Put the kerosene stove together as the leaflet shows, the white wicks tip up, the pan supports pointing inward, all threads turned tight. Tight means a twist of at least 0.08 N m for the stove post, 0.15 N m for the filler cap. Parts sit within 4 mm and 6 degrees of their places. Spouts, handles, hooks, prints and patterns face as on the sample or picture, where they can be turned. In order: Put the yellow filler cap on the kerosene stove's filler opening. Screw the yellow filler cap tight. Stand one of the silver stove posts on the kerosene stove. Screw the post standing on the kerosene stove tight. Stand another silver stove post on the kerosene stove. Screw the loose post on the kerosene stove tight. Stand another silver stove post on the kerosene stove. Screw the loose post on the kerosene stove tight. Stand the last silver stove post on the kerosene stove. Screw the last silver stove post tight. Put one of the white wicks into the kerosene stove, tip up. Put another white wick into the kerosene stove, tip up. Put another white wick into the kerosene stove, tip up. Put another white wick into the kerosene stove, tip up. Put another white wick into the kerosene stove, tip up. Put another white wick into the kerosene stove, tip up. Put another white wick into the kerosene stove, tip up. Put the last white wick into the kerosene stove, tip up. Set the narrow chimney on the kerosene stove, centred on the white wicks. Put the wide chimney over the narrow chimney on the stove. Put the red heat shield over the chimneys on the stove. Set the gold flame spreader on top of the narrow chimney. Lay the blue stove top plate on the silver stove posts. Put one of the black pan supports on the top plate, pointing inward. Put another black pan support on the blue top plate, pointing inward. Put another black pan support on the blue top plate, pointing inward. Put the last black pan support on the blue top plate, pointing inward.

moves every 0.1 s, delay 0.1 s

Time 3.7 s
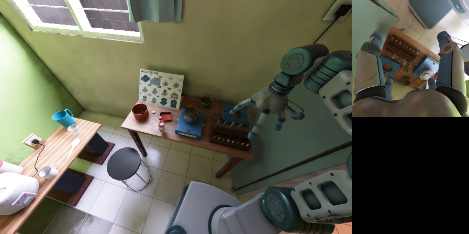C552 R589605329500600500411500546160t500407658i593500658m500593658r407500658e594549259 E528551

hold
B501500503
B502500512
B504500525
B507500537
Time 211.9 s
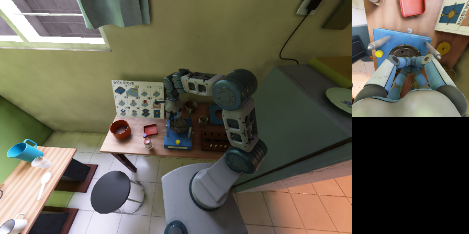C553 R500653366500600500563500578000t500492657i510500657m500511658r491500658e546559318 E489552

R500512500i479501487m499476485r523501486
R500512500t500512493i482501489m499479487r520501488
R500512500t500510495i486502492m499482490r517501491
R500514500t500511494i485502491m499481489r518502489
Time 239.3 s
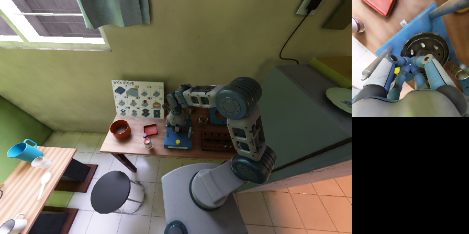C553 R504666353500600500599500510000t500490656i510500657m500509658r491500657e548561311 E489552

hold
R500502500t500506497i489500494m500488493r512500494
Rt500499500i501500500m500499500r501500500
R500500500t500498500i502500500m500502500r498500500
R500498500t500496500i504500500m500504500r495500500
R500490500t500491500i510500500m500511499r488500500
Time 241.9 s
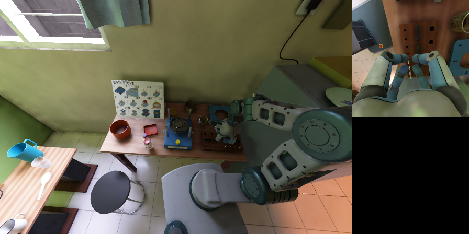C553 R573661331499600500580501560022t500480658i520500657m500521657r479500657e579549276 E489552

R524528492500493499500
R514522494
R506516499500498500500
hold
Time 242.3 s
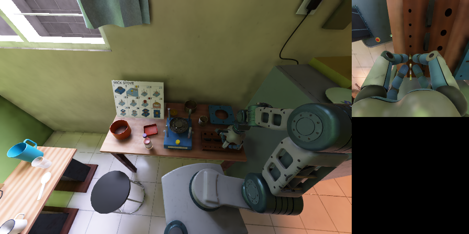C553 R582672328500600499575500566022t500480658i520500657m500521657r479500657e580552281 E489552

R500502500
hold
hold
R499505500t500505500i496500500m500495500r505500500
R499510500
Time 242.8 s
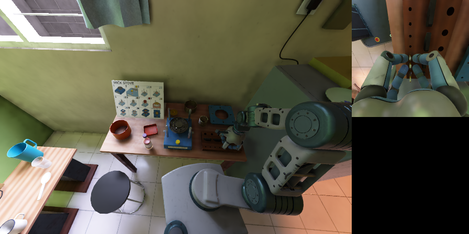C553 R583673328500600499575500566022t500480658i520500657m500521657r479500657e581552282 E489552

R500511500t500505500i496500500m500495500r505500500
R500509500t500506500i495500500m500495500r505500500
R500505499t500505500i495500500m500495500r505500500
Rt500506500i495500500m500495500r505500500
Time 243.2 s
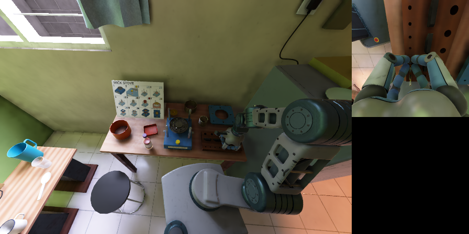C553 R582677328500600499575500566011t500486658i516500657m500516658r484500657e581553286 E489552

R500500500t500506500i495500500m500495500r505500500
Ri495500500m500494500r506500500
R500499500t500502498i494500499m500499499r506500499
R500497500t500504498i497500499m500496498r503500498
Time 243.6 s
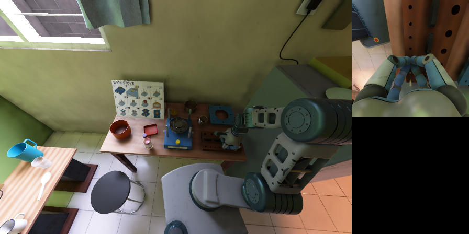C553 R582677328500600500575500566003t500490659i512500658m500512659r488500659e581554286 E489552

R500492500t500509495i490500494m500488493r510500494
R499485501t500514493i482500489m500479488r518500489
R497479502500499500500t500517490i477500485m500474484r523500485
R493476504
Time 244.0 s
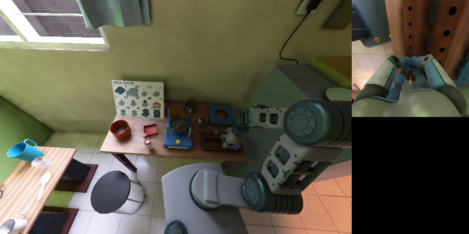C553 R582674328500600500575500566001t500492658i510500658m500511658r490500658e581552283 E489552

R483476510500499500500
R473478516500498500500m500475485
R465480522500497500500
R460482525500497500500
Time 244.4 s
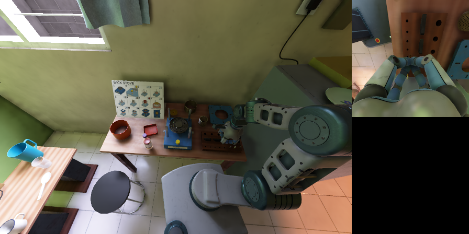C553 R576664332500600500573500568000t500492658i509500657m500511658r491500657e579550279 E489552

R458484527500497500500
R457485527500497500500
R457486527
R456487527500498500500
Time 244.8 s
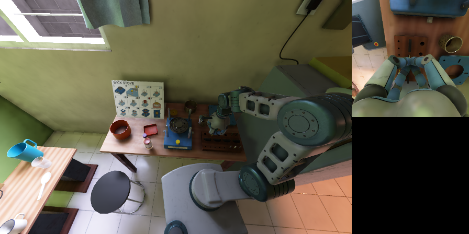C553 R558657343500600500570500571000t500492658i509500657m500511658r491500657e575550286 E489552

R456487527500497500500
R456488527500497501500
R457489527500497501500
R457490527500497500500e479510527
